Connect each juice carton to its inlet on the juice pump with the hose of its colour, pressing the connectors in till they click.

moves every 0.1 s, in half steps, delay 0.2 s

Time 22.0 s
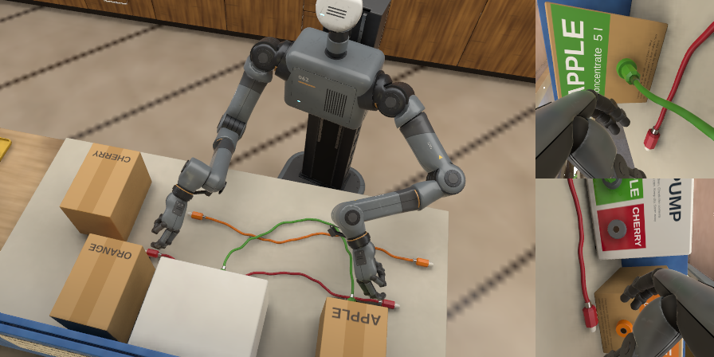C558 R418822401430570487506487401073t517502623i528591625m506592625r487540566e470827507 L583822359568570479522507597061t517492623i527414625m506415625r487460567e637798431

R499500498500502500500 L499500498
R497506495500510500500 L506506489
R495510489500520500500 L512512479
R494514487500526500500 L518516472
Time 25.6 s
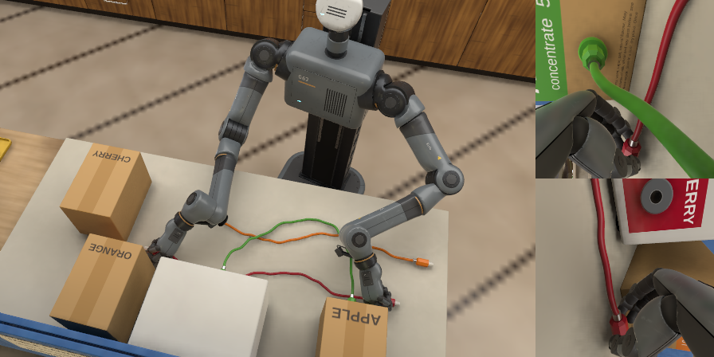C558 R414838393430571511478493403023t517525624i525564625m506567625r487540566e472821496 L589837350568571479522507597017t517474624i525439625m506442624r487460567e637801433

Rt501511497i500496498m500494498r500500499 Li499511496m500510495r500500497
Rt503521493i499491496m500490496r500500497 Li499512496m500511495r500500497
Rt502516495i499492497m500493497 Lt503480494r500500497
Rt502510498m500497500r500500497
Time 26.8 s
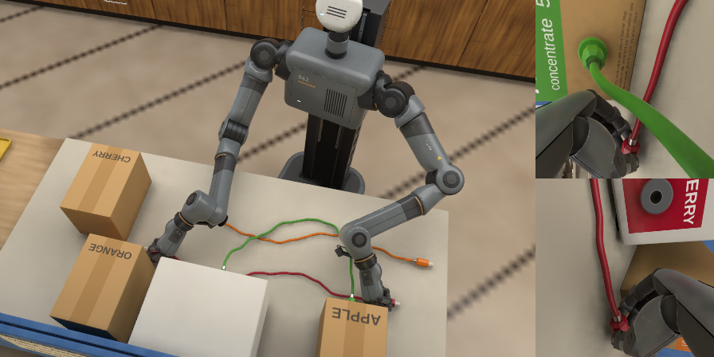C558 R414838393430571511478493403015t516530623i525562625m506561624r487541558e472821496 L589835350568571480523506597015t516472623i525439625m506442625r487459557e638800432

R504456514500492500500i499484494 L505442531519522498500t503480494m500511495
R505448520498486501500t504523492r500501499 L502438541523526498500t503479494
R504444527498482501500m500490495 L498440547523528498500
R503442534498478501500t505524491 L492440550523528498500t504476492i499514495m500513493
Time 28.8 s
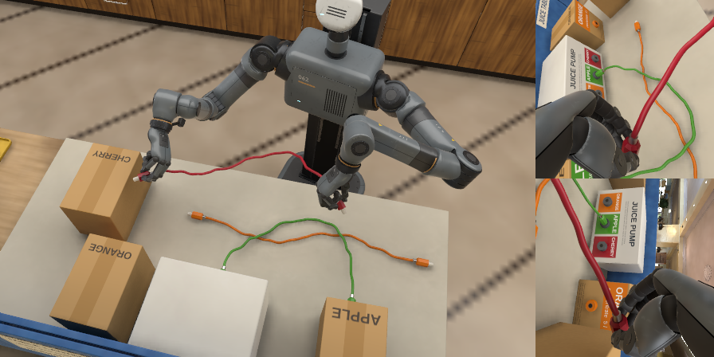C558 R410789437437564455552491415015t516530623i525562625m506561624r486543556e453823532 L545780408532593480593473523015t517471623i525439625m506442625r486457556e632770421

R480488562503478505500 L401482538500518518500t503478493i499514495m500513493
R479494563504476505500e497496526 L401490533497518517500t502480494i499513496m500512494
R478496566504476505500 L399494529495516518500t503477493i499514495m500513493
R478502566506478504500 L397502521491516519500t503474491i499516494m500515492
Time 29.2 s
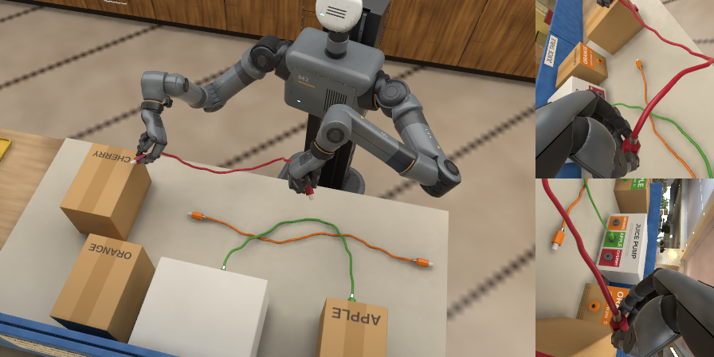C558 R407786451443562446566495425015t516530623i525562625m506561624r486543556e451821539 L524777416518596477598484509015t517472623i525439625m506442625r486457556e616770415

R478508566506478504500 L397508515489516518500t503473490
R477514564506478504500 L396514509486514518500e430526497
R476520562507478506500 L397522502484514518500e435530502
R477526559509478505500t506526491m500488494 L398530495482514517500
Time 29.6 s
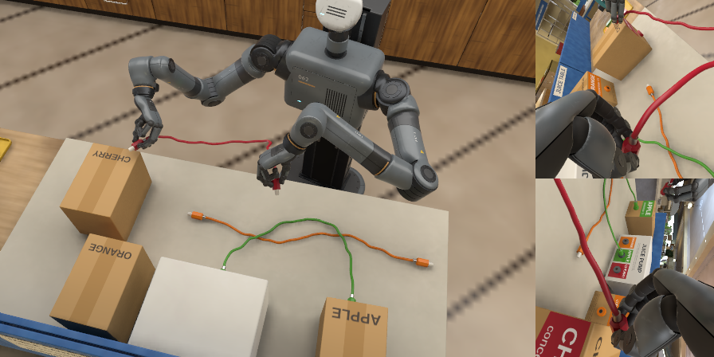C558 R402787465451562439578500437015t516530623i525562625m506561624r486543556e450820545 L501778419503595469600496499015t516471623i525439625m506442625r486457556e600773414

R478530557509478505500e492480554 L402536488480512518500
R477538555509478505500e493472574 L405544480477512517500
R478542552509478505500e495472564 L410550473476512515500
R479548545508478503500e497474554 L416556466478512515500
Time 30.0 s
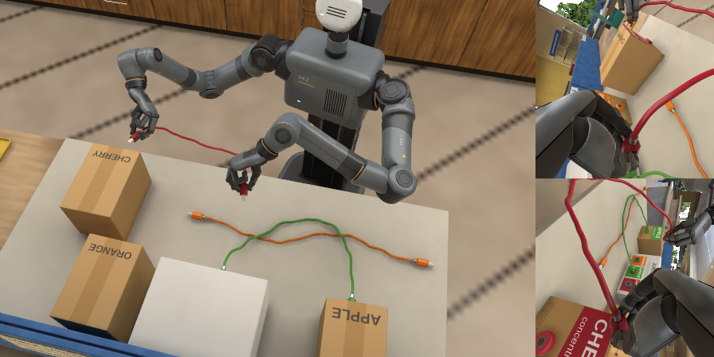C558 R398794477458564435587507451015t517530623i525562625m506560624r486543556e449817555 L479785417489589456599507489015t516471623i525439625m506442625r486457556e588778415

R480554538508480503500e499476545 L421562459477512513500
R482556533511480504500e498474543 L427568452476512511500
R484558527511482504500e497478532 L432572450478510510500
R485558520508484503500e499488516 L442576447480508509500
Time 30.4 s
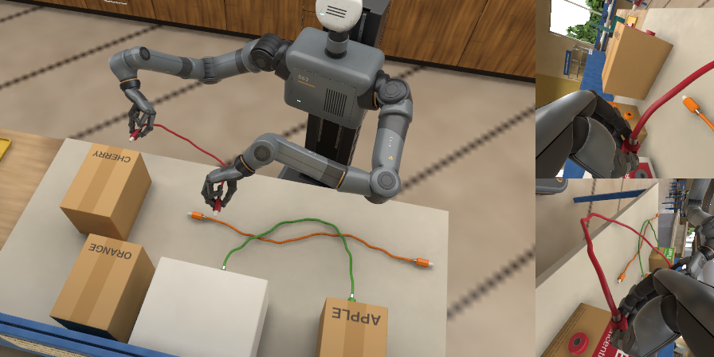C558 R394805485467566433593512466015t517530623i525562625m506560624r486543556e449811566 L461797409478580444597512479015t516471623i525439625m506442625r486457556e580784418

R487554510507484501500e496486511 L450578446482508508500
R492548502507486501500e493478512 L461576445485506507500t504473491m500516491
R493542494505488502500e492482506 L472570449
R494536492504492503500e493494494 L482560457496502502500
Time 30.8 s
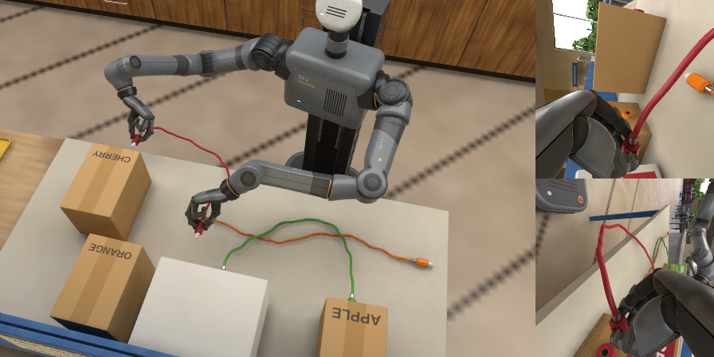C558 R391817488474569433596515478015t518530623i525562625m506560624r486543556e447808569 L450813397471571436595514472015t516471623i525439625m506442625r486457556e574790422

R496528491504494503500 L490548465
R499514494503496501500 L497526479t504476492i499515494m500515492
Lt503481494i499512495m500512493
hold
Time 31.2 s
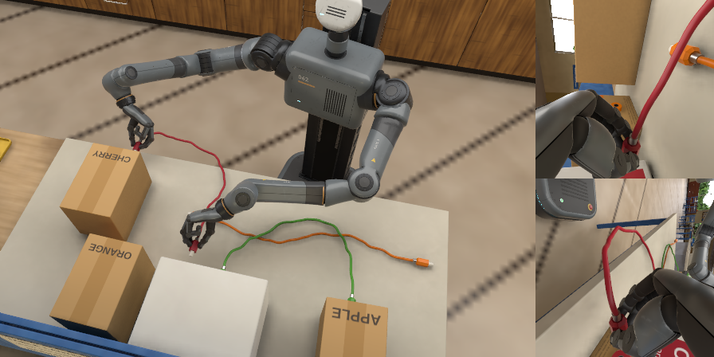C558 R390823486476571433597517483015t518530623i525562625m506560624r486543556e446807567 L447823390470570435595514471015t517472624i525439625m506442625r486457556e572793424

R501500502 Li499512496
hold
hold
hold
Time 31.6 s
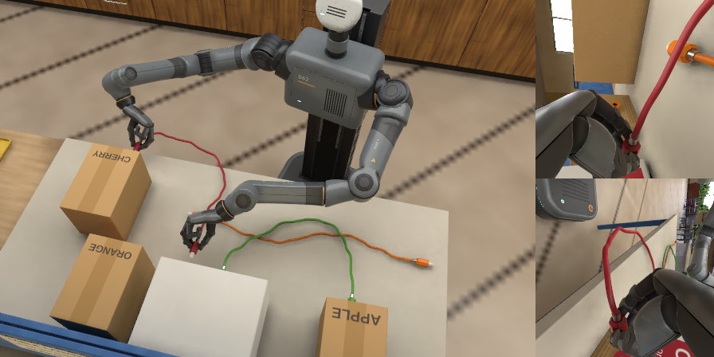C558 R390823486476571433597517483015t518530623i525562625m506560624r486543556e446807567 L447823390470570435595514471015t517472623i525439625m506442624r486457556e572793424

Rt503526490 L501500497
hold
hold
hold
R493500490 L503502483
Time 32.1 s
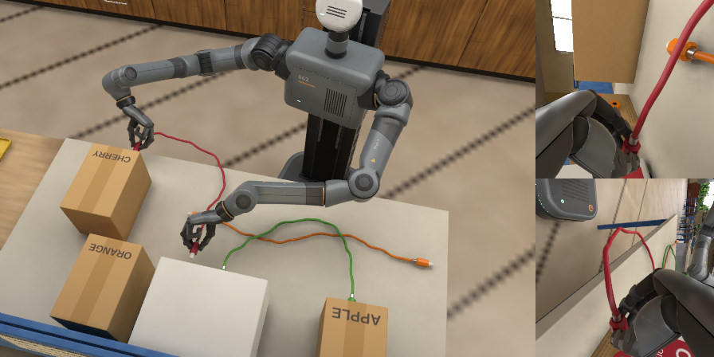C558 R390823486476571433597517483015t517530623i525562625m506560624r486543556e446807567 L447823390470570435595514471015t517472623i525439625m506442624r486457556e572793424

R487502477 L504504467502498499500
R483504473 L507506457504498498500
R483504473498502501500 L504504461
R489502476 L502500466
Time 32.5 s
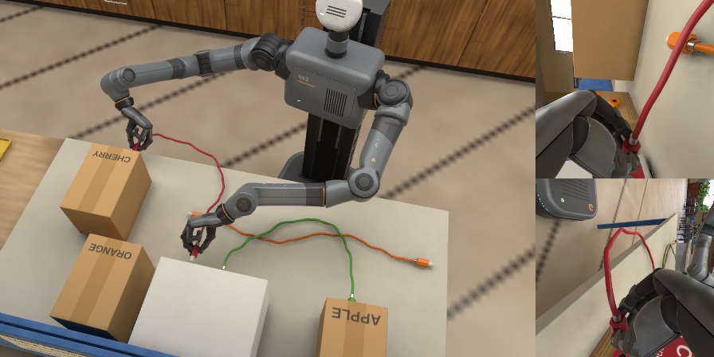C558 R388824483476571433597517483015t517530623i525562625m506560624r486543556e444806564 L447824386471570435595514472015t517472623i525439625m506442624r486457556e571792424

R495500480 L499498478
R497498488 L498498490
hold
hold
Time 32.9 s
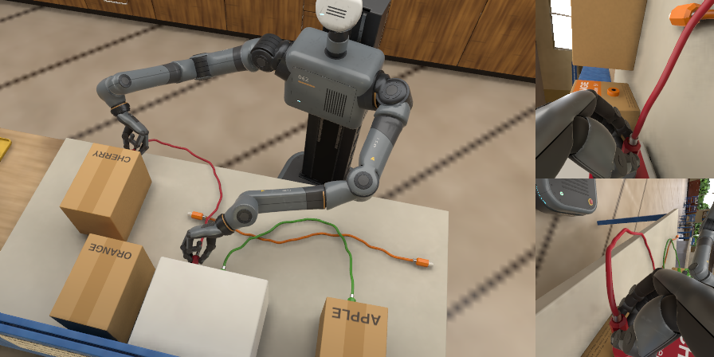C558 R386824478476570433597517482015t517530623i525562625m506560624r486543556e443806561 L448824379471571436595514472015t517472623i525439625m506442624r486457556e570790424

R501500502
hold
hold
R502500499t506537483i498477490m500482489 L500500496t503472490i499516494m500516491
